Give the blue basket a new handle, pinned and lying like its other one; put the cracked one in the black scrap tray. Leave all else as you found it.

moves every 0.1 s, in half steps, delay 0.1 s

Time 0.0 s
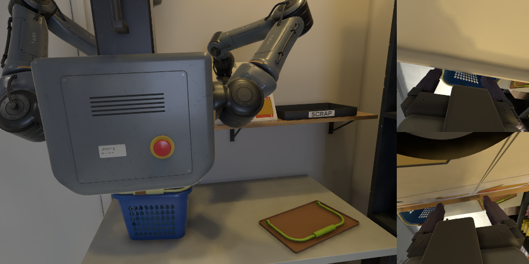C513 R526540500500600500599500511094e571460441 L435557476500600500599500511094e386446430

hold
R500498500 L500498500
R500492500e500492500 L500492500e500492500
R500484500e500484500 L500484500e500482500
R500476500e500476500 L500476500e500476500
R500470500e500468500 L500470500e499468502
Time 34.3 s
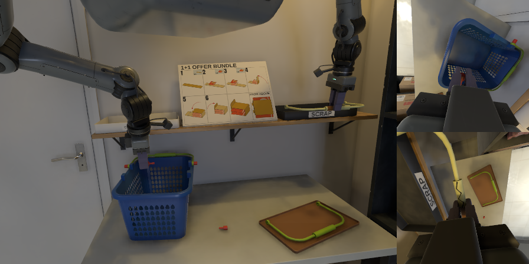C513 R630536482498598518511518402017e604401441 L450569436493594534481466592013e389477386

R493498600
R493498600503500499500
R492500596
R493502585502500501500
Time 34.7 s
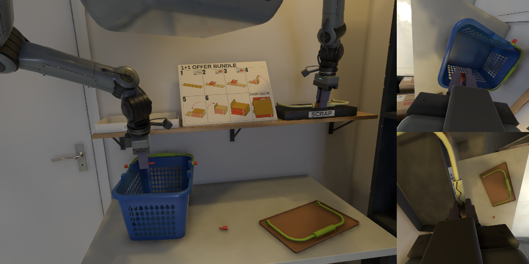C513 R628535504498598520510520402017e604408447 L450569436493594534481466592013e389477386

R496512565
R498524541
R497540521
R498548508
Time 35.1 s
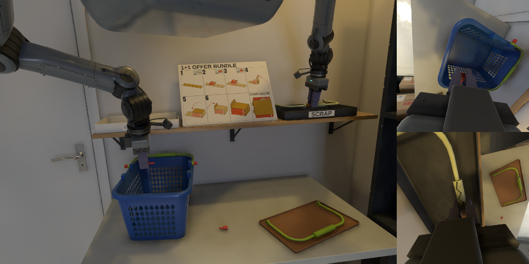C513 R627538519497598520510520403017e603418453 L450569436493594534481466592013e389477386

R500542500
R500528500501500498511
R499514502
R500504500
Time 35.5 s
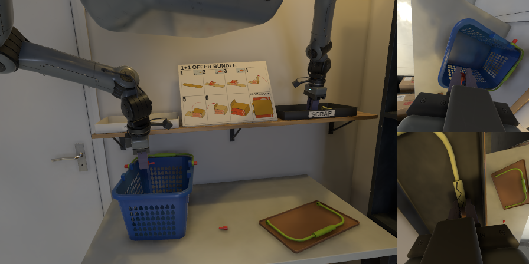C513 R627547520498598520510520403017e604425455 L450569436493594534481466592013e389477386

hold
hold
hold
R499484502
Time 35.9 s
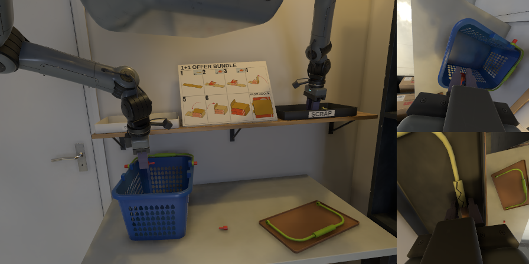C513 R627548520498598520510520403028e604426455 L450569436493594534481466592013e389477386

R500468500
R499454493e503462484
R498452481
R495462464499498502500
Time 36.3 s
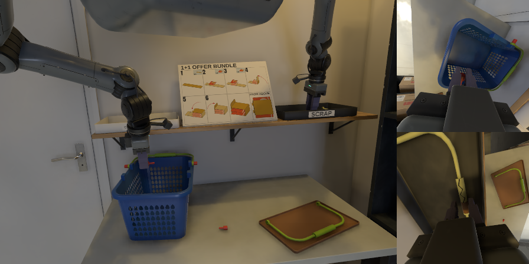C513 R627543520498598520510521403028e604420453 L450569436493594534481466592013e389477386

R492478446497498501500
R489490424498496499500
R484496408498494499500
R481504400496494500500
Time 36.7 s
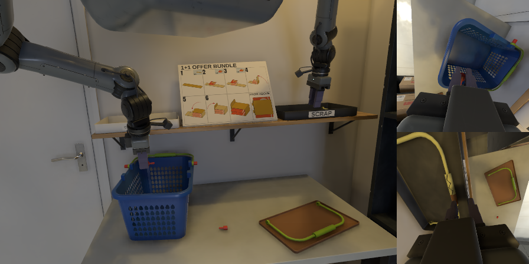C513 R625536508498598520512520403028e604409448 L450569436493594534481466592013e389477386

R481514400496494500500
R480530407496494500500
R477546412496494500500
R476560420494492499500
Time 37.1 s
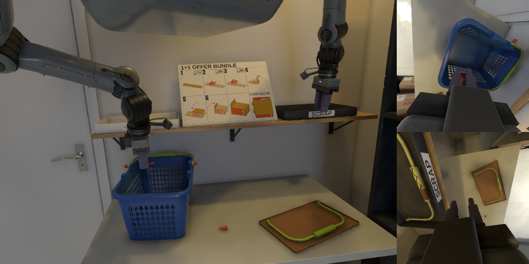C513 R621539486498599517517517403028e603402444 L450569436493594534481466592013e389477386

R475570431494492499500
R475578440494492499500
R475584446495492497500
R475586450496492498500
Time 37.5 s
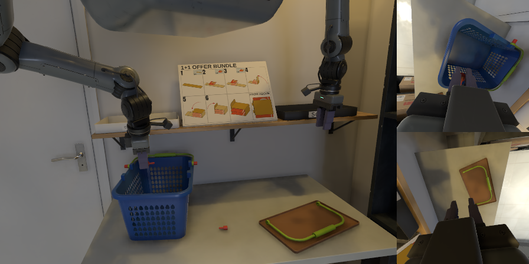C513 R615554470497599512522513403028e605411447 L450569436493594534481466592013e389477386

R476588451496492498500
R476588453495492497500
R476586453494492499500
R477586454496492500500
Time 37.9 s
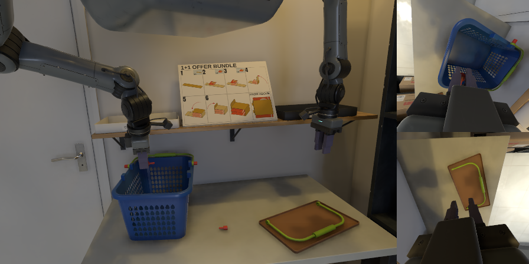C513 R610574459498600509529509405028e607429452 L450569436493594534481466592013e389477386

R482588454496492498500
R484590455495492497500
R486592458495492497500
R491592458496494498500
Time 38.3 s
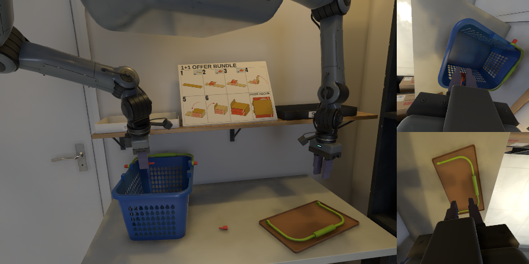C513 R606594448498600505535505406028e605449454 L450569436493594534481466592013e389477386

R493592459496494498500e475596493
R498592462496492498500
R498586471496494498500
R504562473496496498500
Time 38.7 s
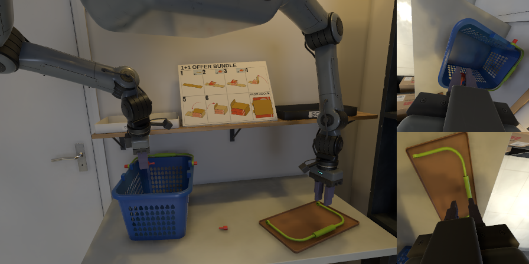C513 R604615440499600502540502408028e600471452 L450569436493594534481466592013e389477386

R501540485
R501518494
hold
R502500501
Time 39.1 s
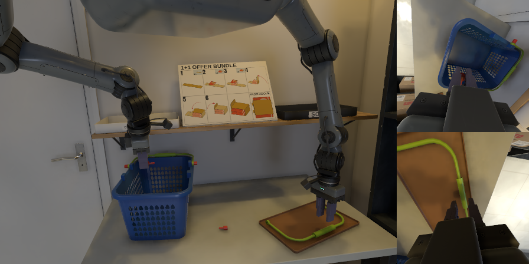C513 R605625435500600500542500409028e596481448 L450569436493594534481466592013e389477386

R502500501
hold
hold
R502514501500498500500
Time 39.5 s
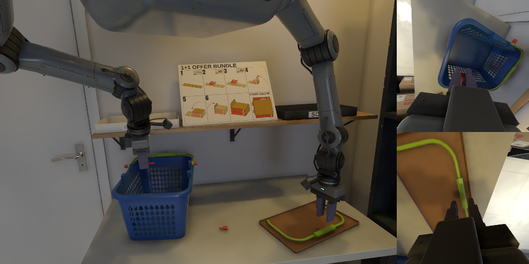C513 R605625435500600500542500409028e596481448 L450569436493594534481466592013e389477386

R502532501
R500552500
R502562501
R501550498
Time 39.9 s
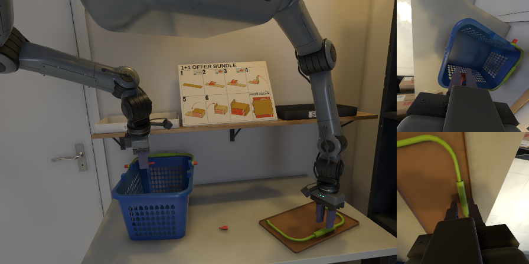C513 R605634436500600500543500409028e593488445 L450569436493594534481466592013e389477386

R500532500
R503514504
R501508503501500498473
hold
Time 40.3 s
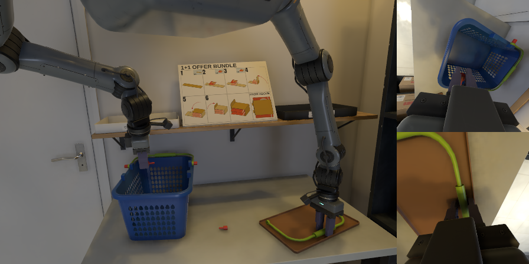C513 R605640436500600500542500409028e589496440 L450569436493594534481466592013e389477386

hold
hold
hold
hold
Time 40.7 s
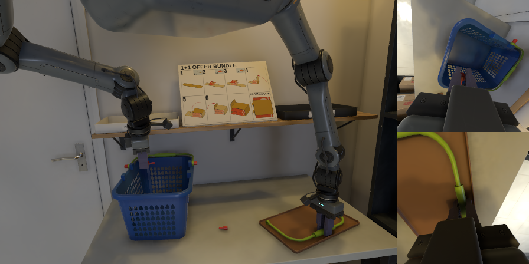C513 R605640436500600500543500409017e589497440 L450569436493594534481466592013e389477386

hold
hold
R500484500
R498466499
R494446499500502500500
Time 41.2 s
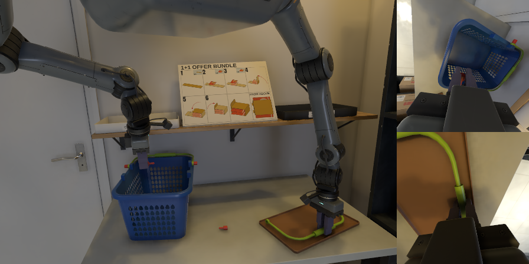C513 R605639436500600500543500410017e590495441 L450569436493594534481466592013e389477386

R479432497499504502500
R461430493499506502500
R443436489499508502500
R429440486500510500500
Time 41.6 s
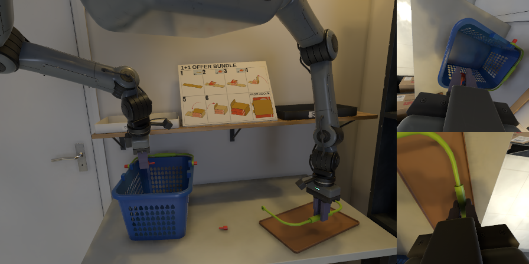C513 R599623434500600500539500408017e596481449 L450569436493594534481466592013e389477386

R422440488500510500500
R420442487499510502500
R418442486499510502500
R417444483500510500500
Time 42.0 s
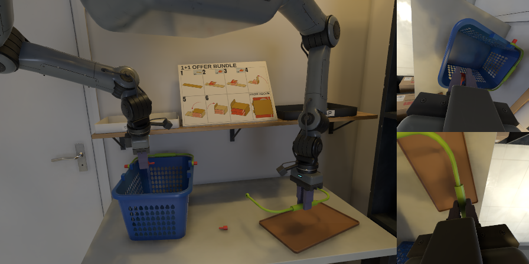C513 R582610431500600500532500405017e599470453 L450569436493594534481466592013e389477386

R417446483500512500500
R416448480500512500500
R416448480500510500500
R415450478500510500500
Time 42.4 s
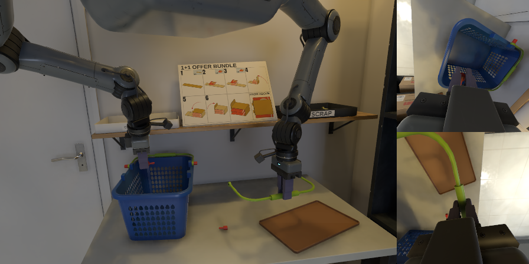C513 R563597427500600500524500403017e600465455 L450569436493594534481466592013e389477386

R415452480500510500500
R414454477500510500500
R414454477500510500500
R415454478500510500500
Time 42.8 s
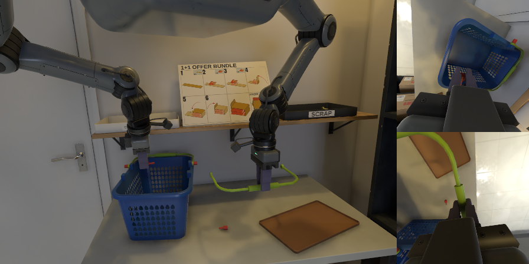C513 R544586422500600500516500401017e598467457 L450569436493594534481466592013e389477386

R422458479500510500500
R441470483500508500500e463538513
R464482492e470526512
R484492497
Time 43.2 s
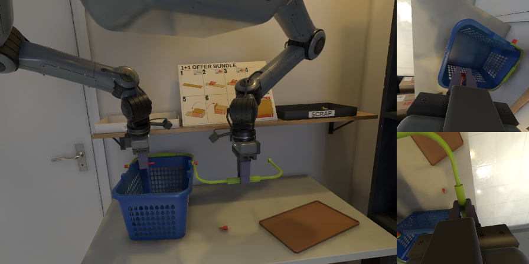C513 R529578418500600501510501400017e591475459 L450569436493594534481466592013e389477386

hold
hold
hold
B501501500
B505507497
